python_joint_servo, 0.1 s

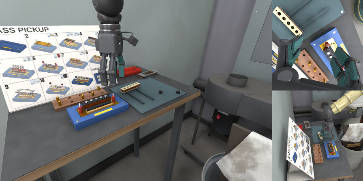R joints 144 10 -8 89 -4 -54 -36, 805 -387 97, 0 0 -100, -43 90 0, 80. Torso joints 499. Camera 455 -71 274, 55 -71 -44, -79 -62 1
arm.servo_j([2.509, 0.171, -0.137, 1.552, -0.069, -0.940, -0.621])
arm.gripper.move(0.080)
torso.move(0.499)

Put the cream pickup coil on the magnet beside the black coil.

arm.servo_j([2.495, 0.171, -0.224, 1.530, -0.009, -0.944, -0.464])
arm.gripper.move(0.112)
